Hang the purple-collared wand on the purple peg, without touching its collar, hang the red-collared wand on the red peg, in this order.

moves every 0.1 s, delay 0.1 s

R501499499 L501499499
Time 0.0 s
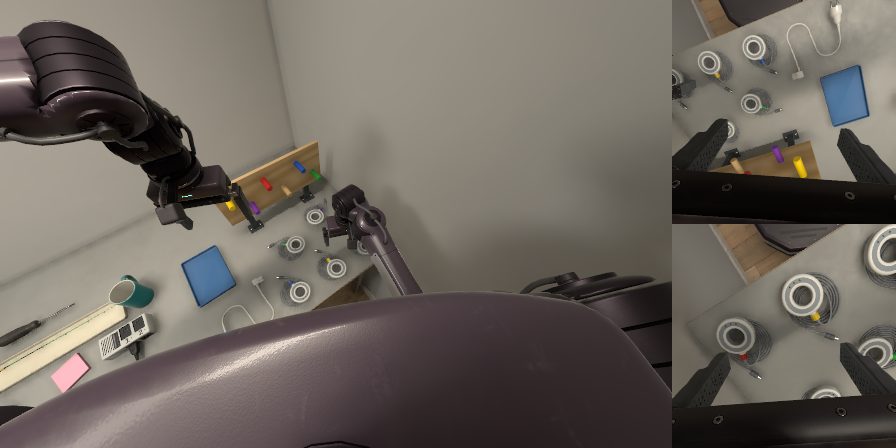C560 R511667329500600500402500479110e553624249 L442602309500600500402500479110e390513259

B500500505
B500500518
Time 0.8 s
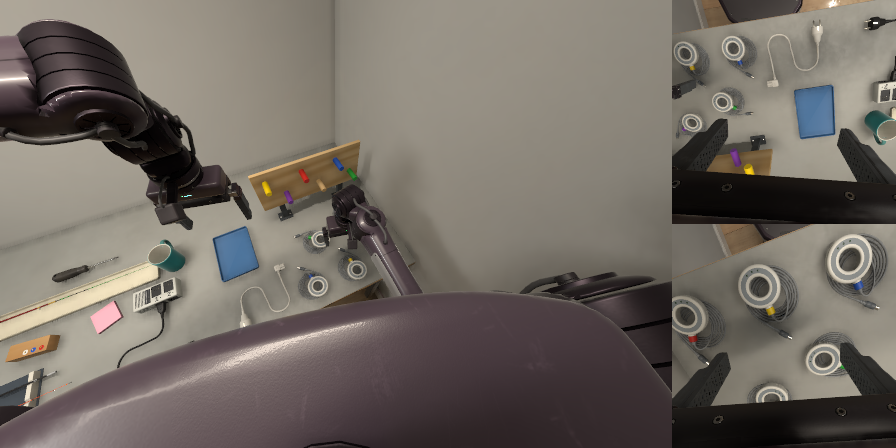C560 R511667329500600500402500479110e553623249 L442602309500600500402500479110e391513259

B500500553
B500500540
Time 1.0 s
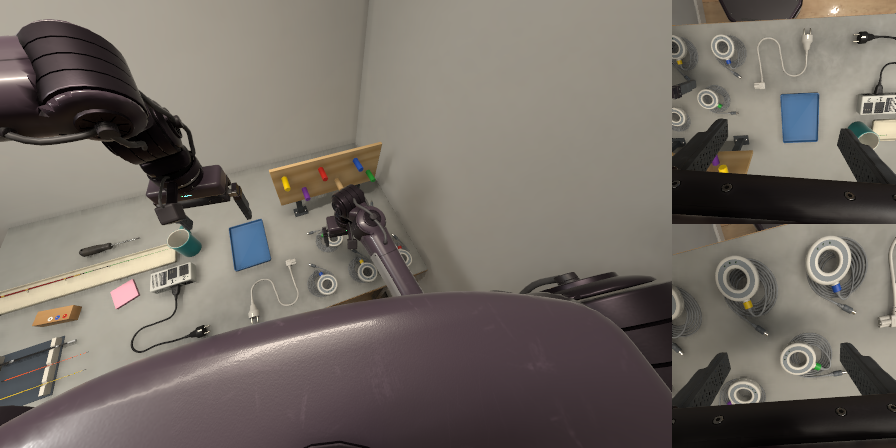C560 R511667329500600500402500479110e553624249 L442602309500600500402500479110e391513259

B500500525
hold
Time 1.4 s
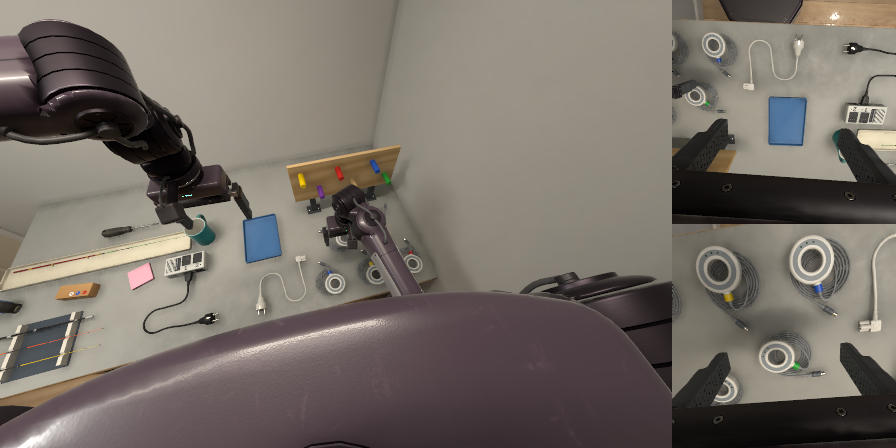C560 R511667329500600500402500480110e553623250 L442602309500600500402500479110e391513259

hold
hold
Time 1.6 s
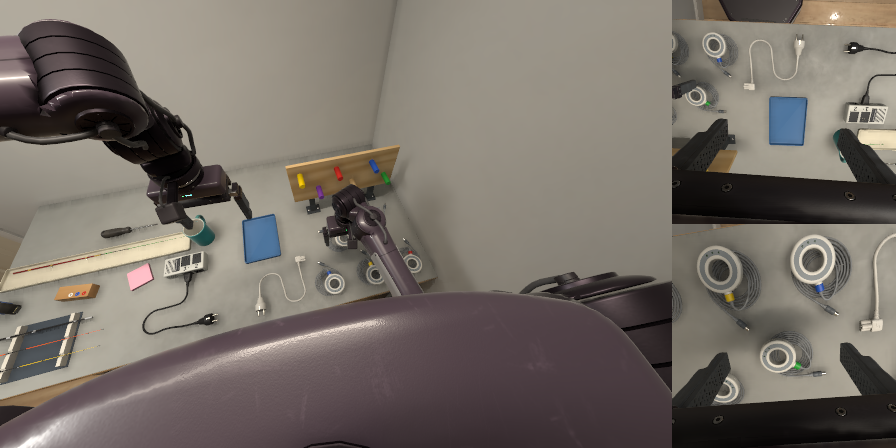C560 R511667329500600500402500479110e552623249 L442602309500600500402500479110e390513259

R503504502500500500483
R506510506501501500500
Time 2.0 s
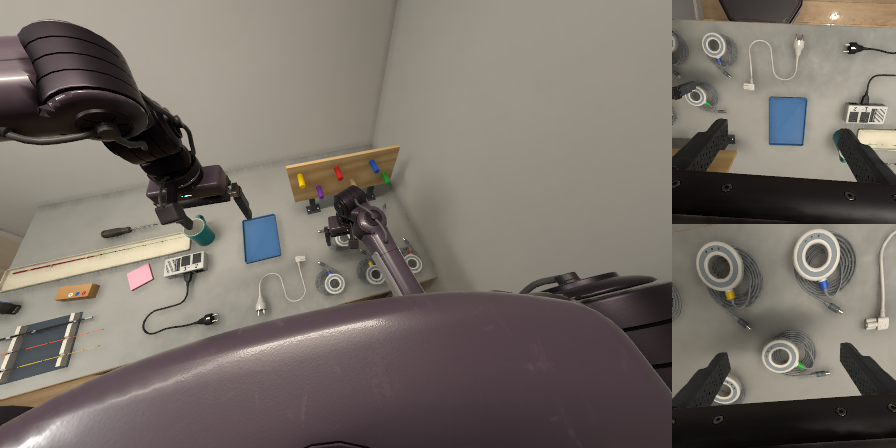C560 R512671331500600501402500481110e553623250 L442602309500600500402500479110e391513259

R520526524508512502500
R522524526509514503500
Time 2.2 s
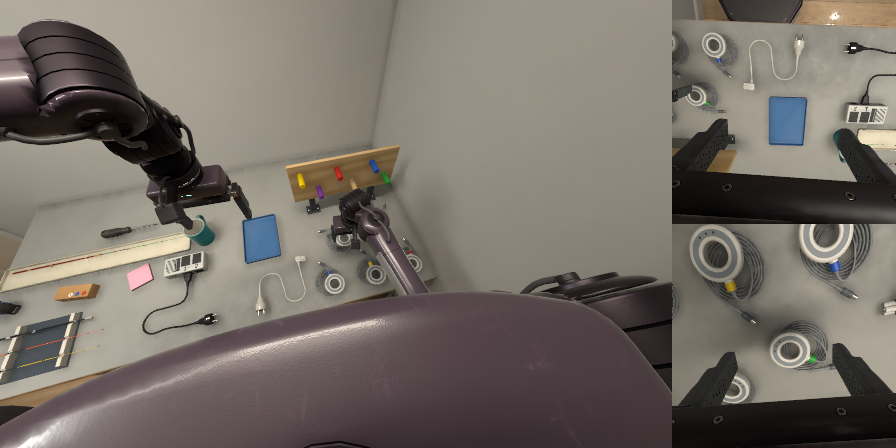C560 R517678338499600508400500492093e557624252 L442602309500600500402500479110e390513259

R523523527509515503500
R525521528508516502500
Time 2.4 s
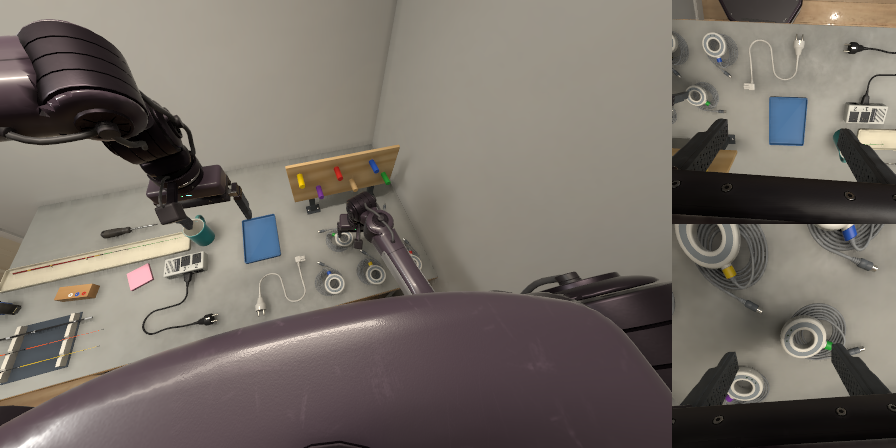C560 R521682342498599513400498500093e558623252 L442602309500600500402500479110e390513259

R526518528505517502500
R527515528502518502500
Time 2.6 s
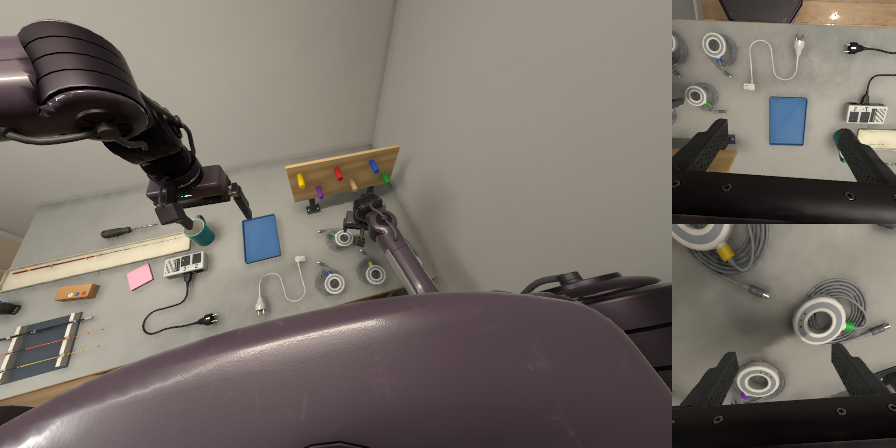C560 R528688350499598519401496516093e560623256 L442602309500600500402500479110e390513259

R525511526499517501500
R524507523496517500500
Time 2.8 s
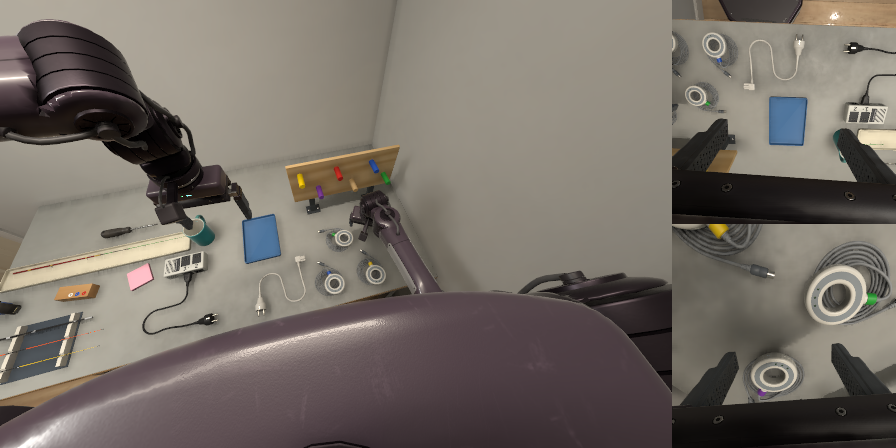C560 R533691356501598518404495529093e558622260 L442602309500600500402500479110e390513259

R521503519494515500500
R519500515494512499500
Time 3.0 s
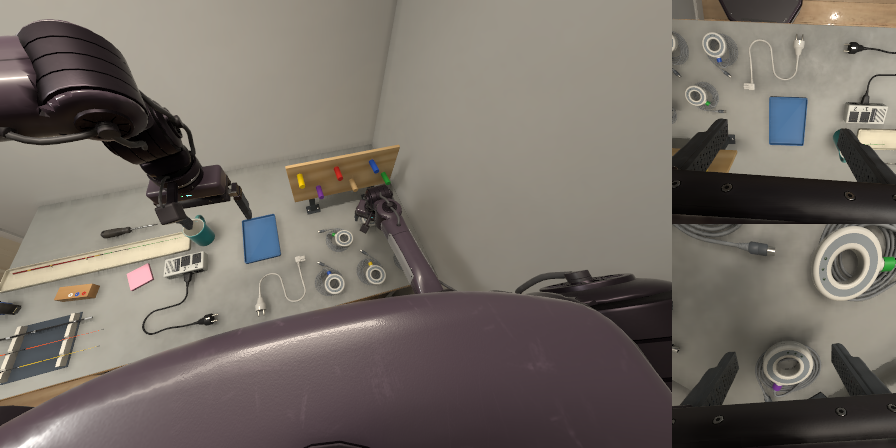C560 R538692361502599513409497541093e556621266 L442602309500600500402500479110e390513258

R515497511496508499500
R511496507498505500500
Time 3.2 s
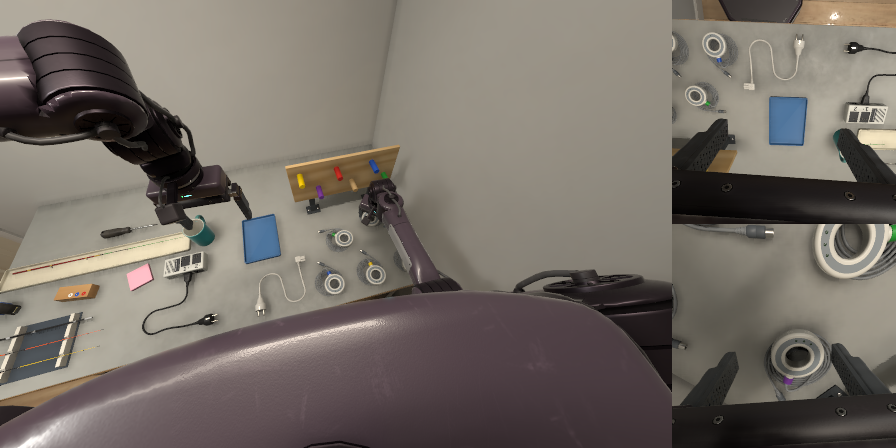C560 R541691364504600509412499547093e556620270 L442602309500600500402500479110e390513258

R506496503499502500500
R502498500
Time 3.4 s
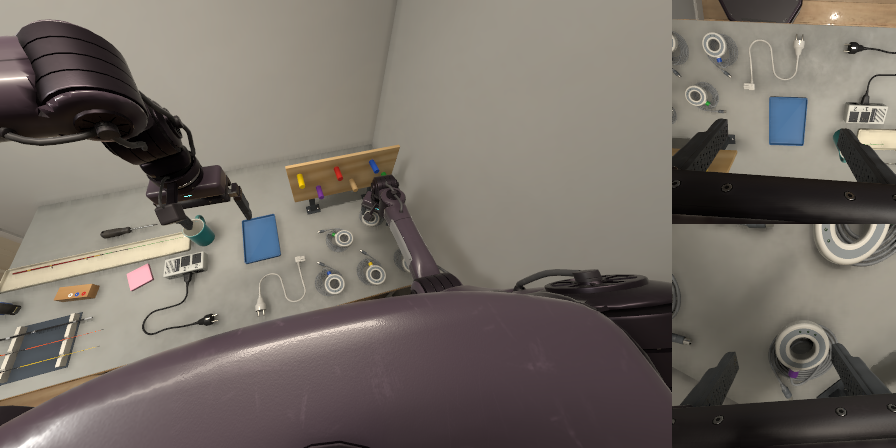C560 R543691365504600508413499548093e556619271 L442602309500600500402500479110e390513258

hold
hold
hold
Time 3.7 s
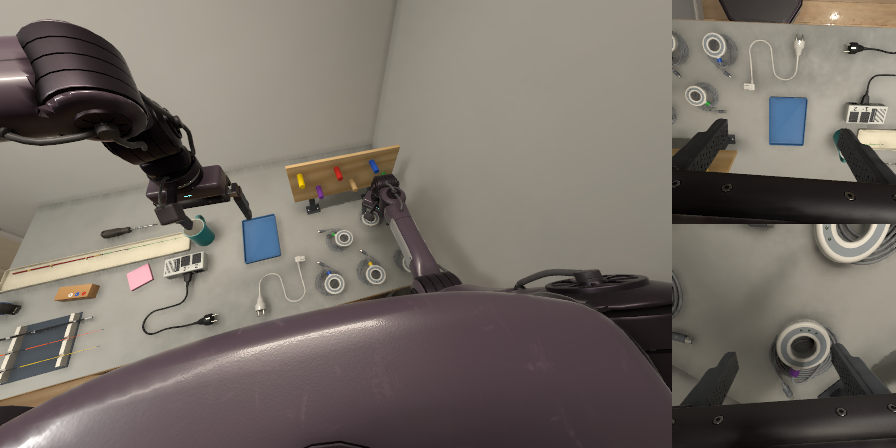C560 R543691365504600508412500548093e556619272 L442602309500600500402500479110e390513258

hold
R501499498
hold
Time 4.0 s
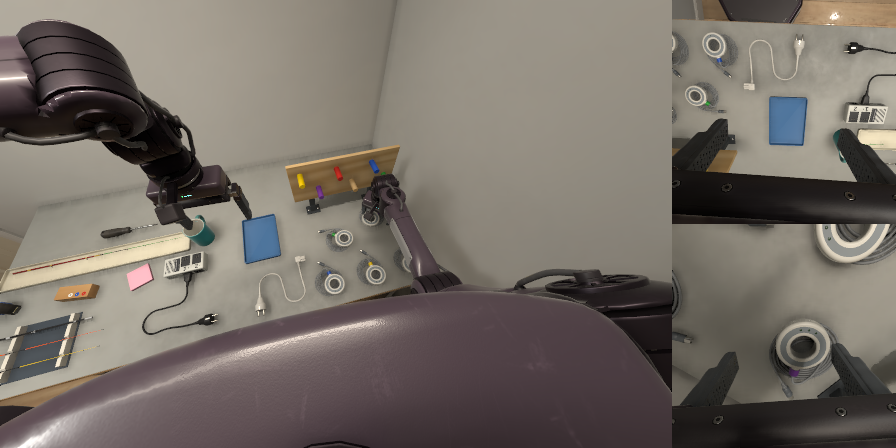C560 R543691365504600508412500548093e556619272 L442602309500600500402500479110e390513258

hold
hold
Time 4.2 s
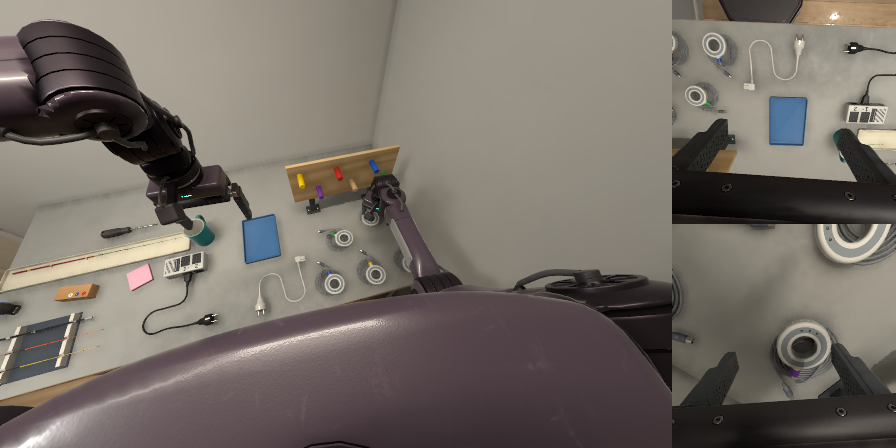C560 R543691365504600508412500548093e556619272 L442602309500600500402500479110e390513258

R500503501
R499509505
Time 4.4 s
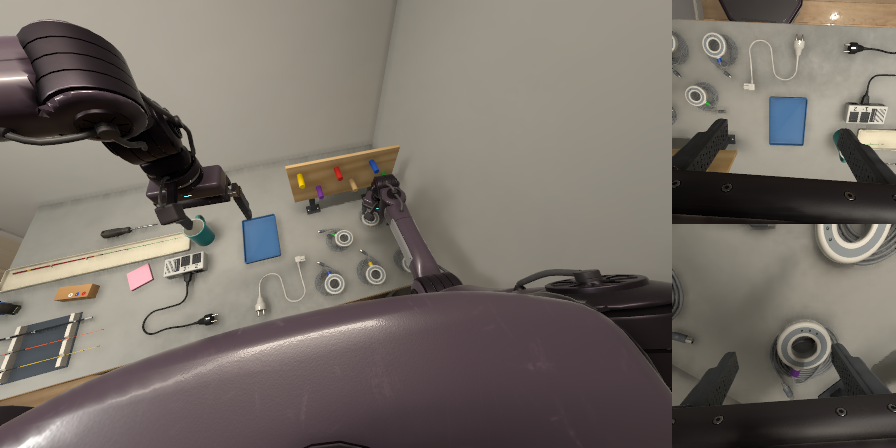C560 R543691365504600508412500548093e556619272 L442602309500600500402500479110e390513258

R496516514500499500500
R494521521
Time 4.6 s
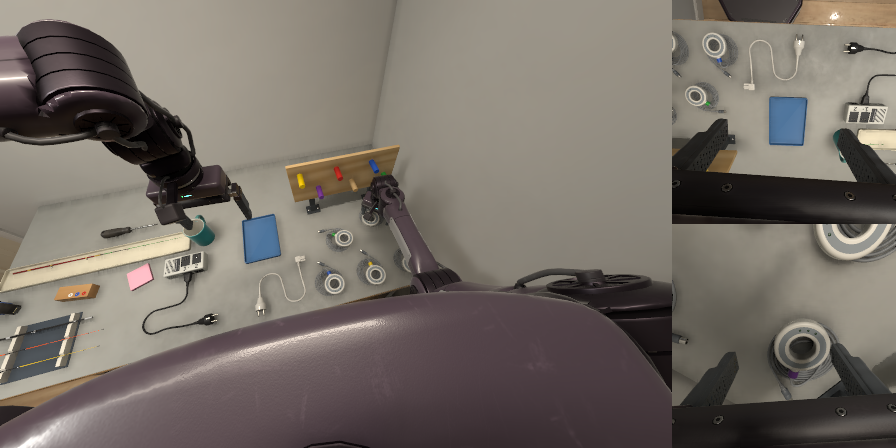C560 R542695368504600508412500548093e555617277 L442602309500600500402500479110e390513259

R495526518500499500500
R497528509
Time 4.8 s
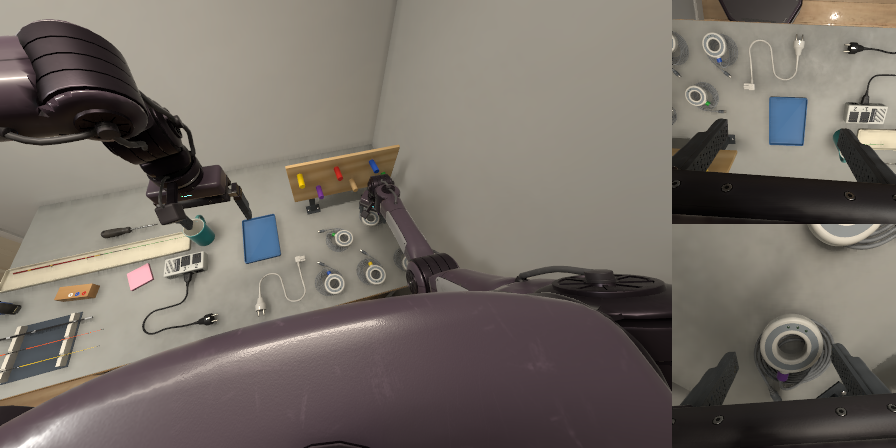C560 R541701372504600507412500547093e553613284 L442602309500600500402500479110e390513258

R499522502
R500513499
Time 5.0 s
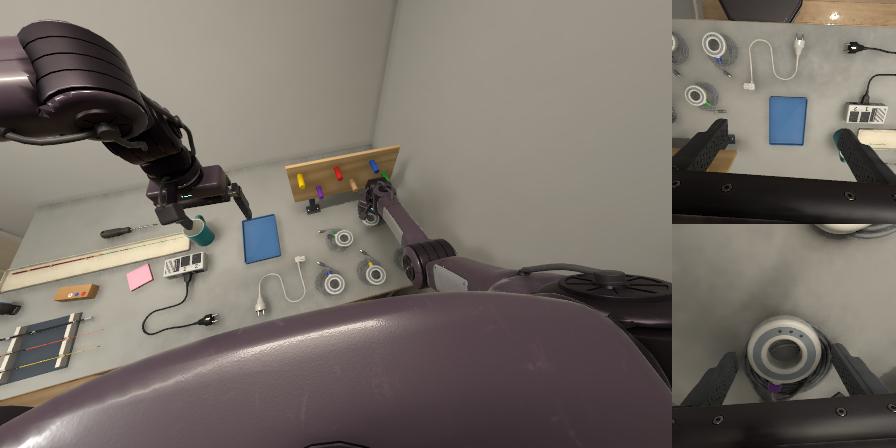C560 R540707373504600507412500547093e552610289 L442602308500600500402500479110e390513258

R501505498
hold
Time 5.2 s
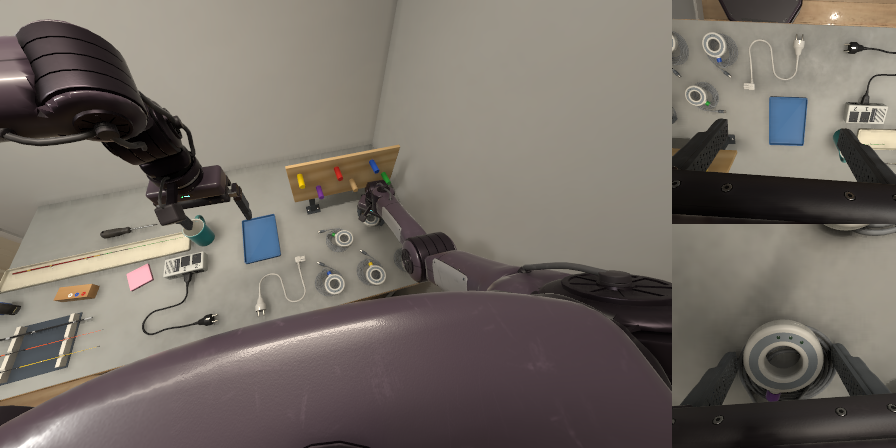C560 R540708373504600508412500547093e551609290 L442602308500600500402500479110e390513258

hold
hold
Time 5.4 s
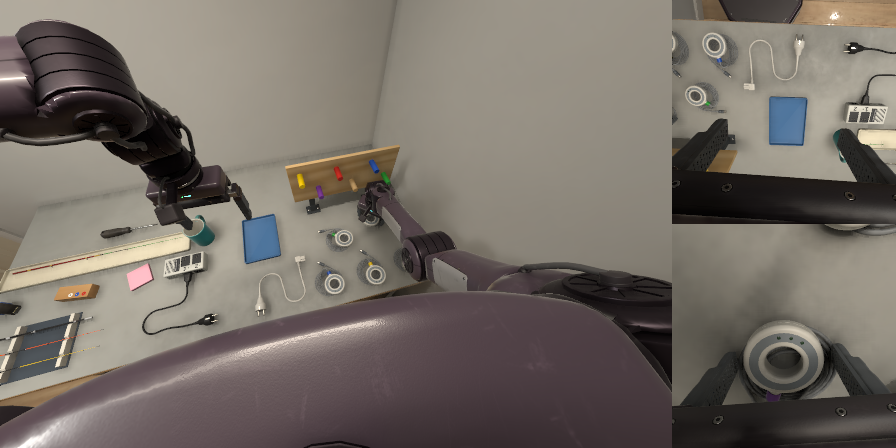C560 R540708374504600508412500547093e551609291 L442602309500600500402500479110e390513258

hold
hold
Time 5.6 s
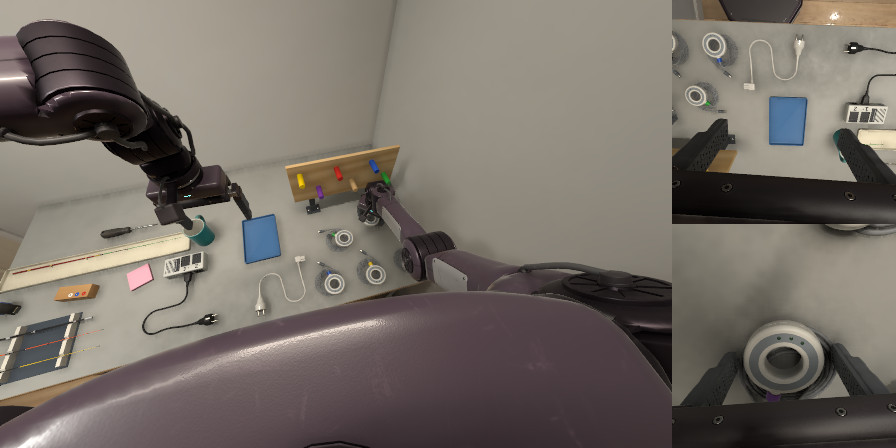C560 R540708373504600508412500547093e551609291 L442602309500600500402500479110e390513258

R501498497
hold
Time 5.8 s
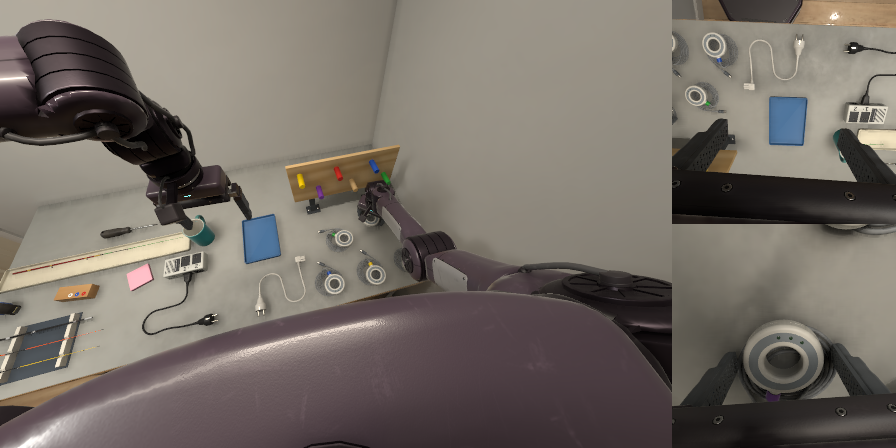C560 R540708373504600508412500547093e551609290 L442602309500600500402500479110e390513258

hold
R500497499
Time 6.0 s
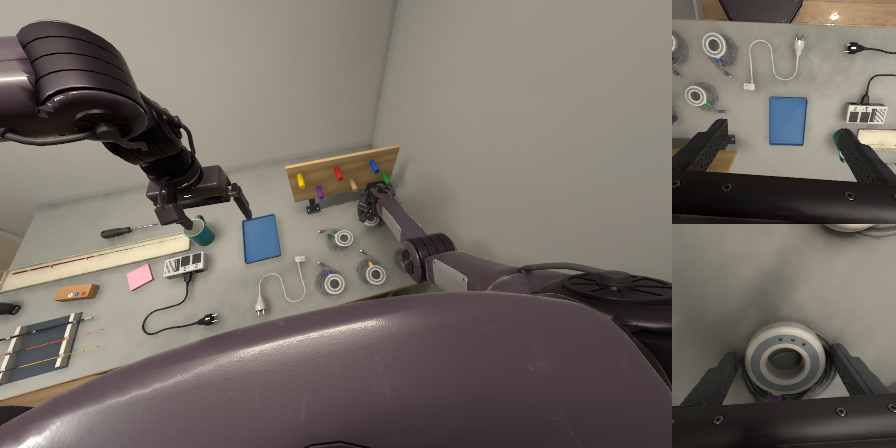C560 R540708373504600508412500547093e551610290 L442602309500600500402500479110e390513258

hold
R500499498500500500460
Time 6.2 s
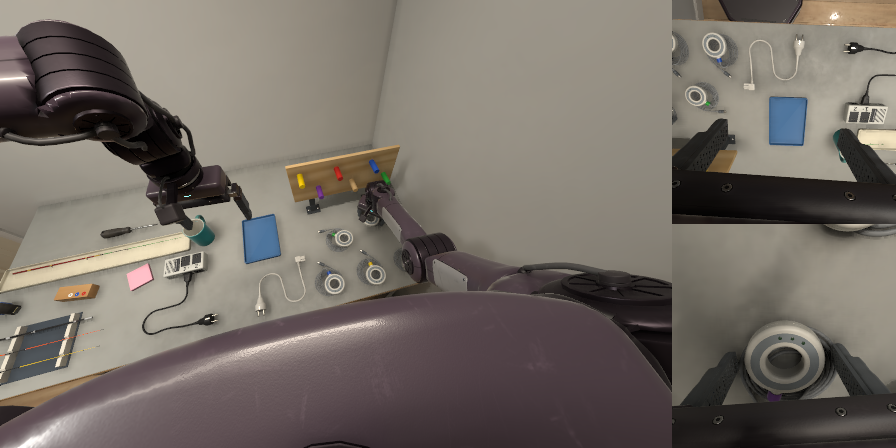C560 R540708373504600508412500547093e551610290 L442602309500600500402500479110e390513258

R500499498500500500460
R500498498501500500460
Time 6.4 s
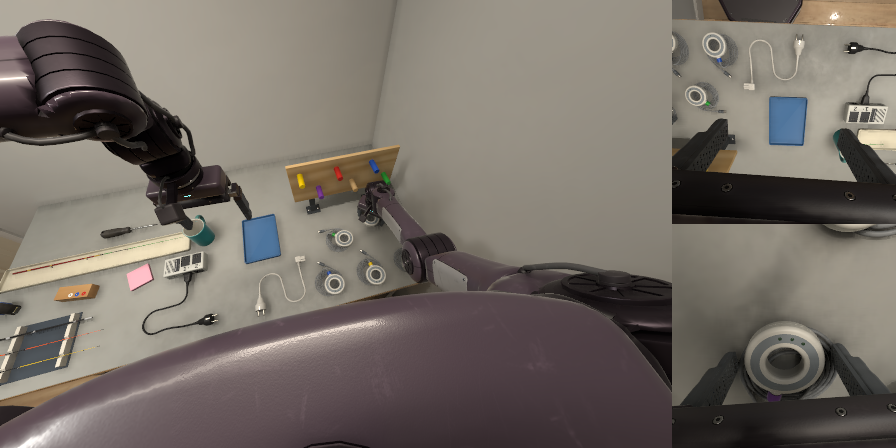C560 R540708373504600508412500547093e551609290 L442602309500600500402500479110e390513258

hold
R501499498
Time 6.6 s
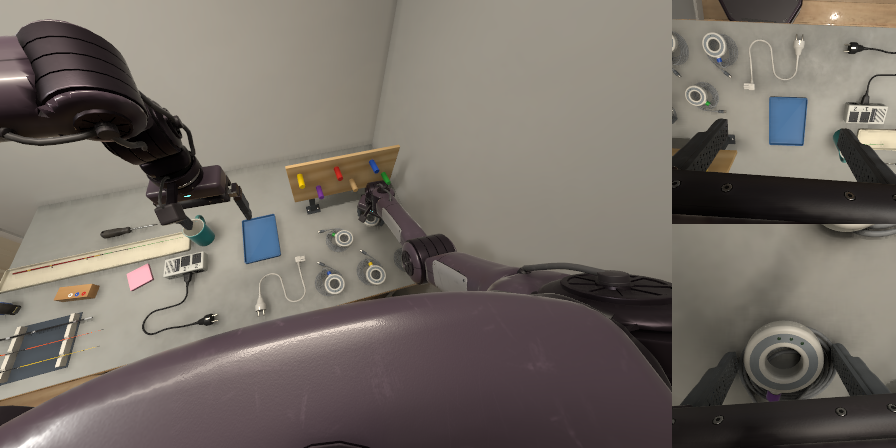C560 R540708373504600508412500547081e551610289 L442602309500600500402500479110e390513258

R501499499500500500460
R501499498500500500490
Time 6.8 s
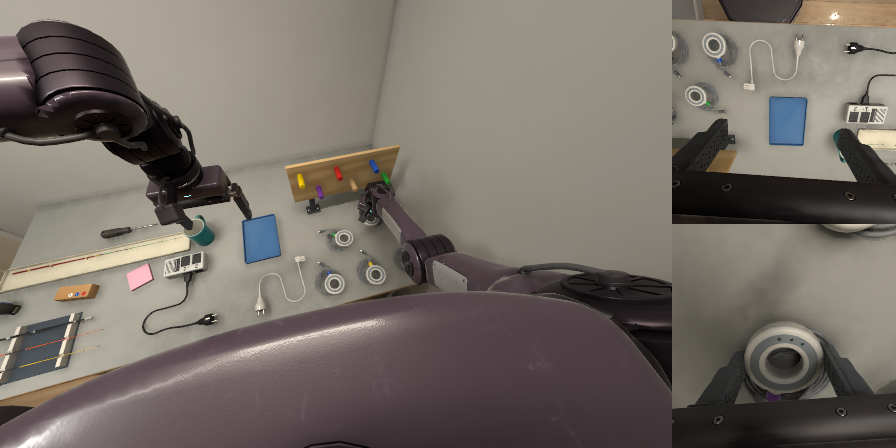C560 R540708373504600508412500547074e551610289 L442602309500600500402500479110e390513258

R501499498500500500490
R501498498500500500490
R501492498
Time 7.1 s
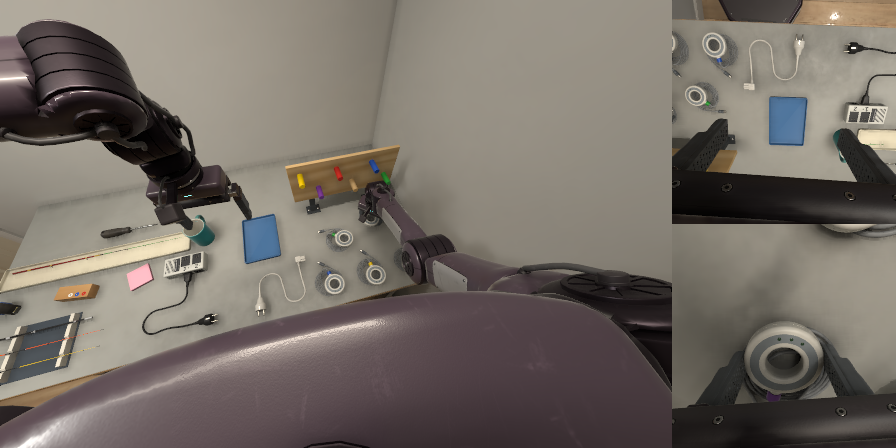C560 R540708373504600508412500547074e551610289 L442602309500600500402500479110e390513258

R501486496
R501480487501499500500
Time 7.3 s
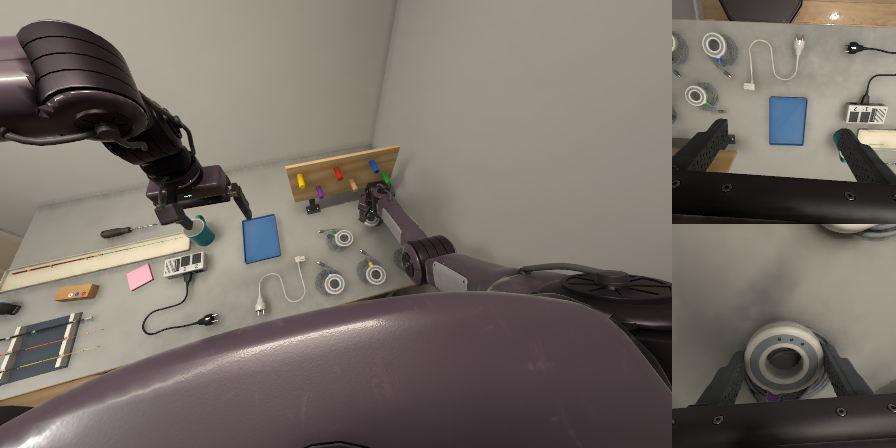C560 R540706373504600508412500547074e552612286 L442602309500600500402500479110e390513258

R501475477502498500500
R501474470505495500500
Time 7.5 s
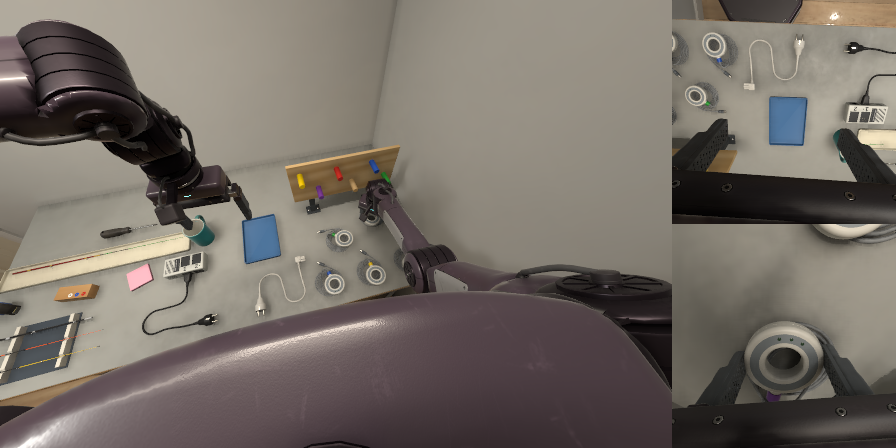C560 R541701369504599509411499546074e554617277 L442602308500600500402500480110e390513258

R500475467509490501500
R498479469512488501500
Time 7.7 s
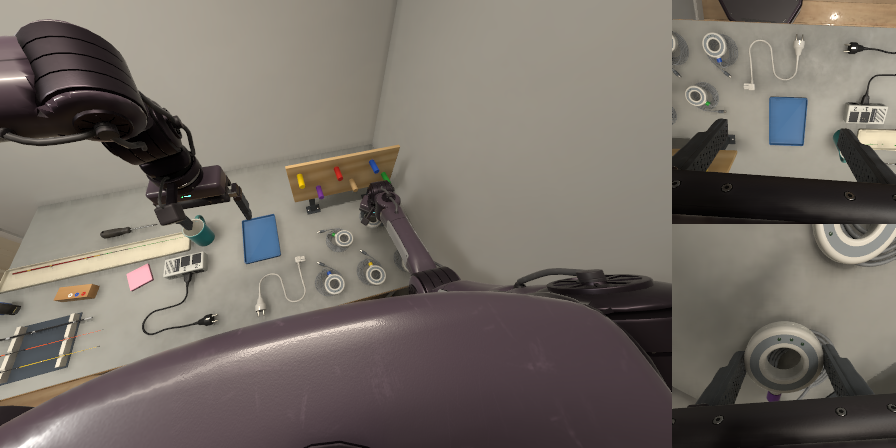C560 R541696363503599514409497541074e558621264 L442602308500600500402500479110e390513258

R496483475513487500500
R494486480513487499500e523502464
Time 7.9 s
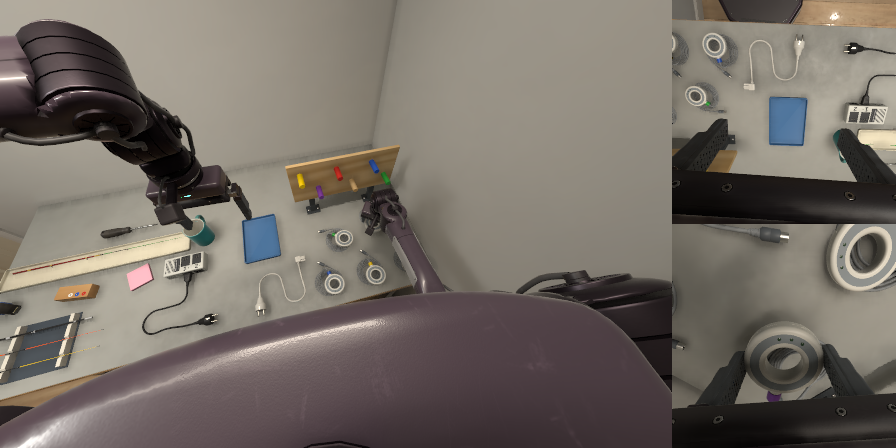C560 R540691357501597524406493532074e561623254 L442602309500600500402500479110e390513259

R493487482514487499500
R492488484514487499500
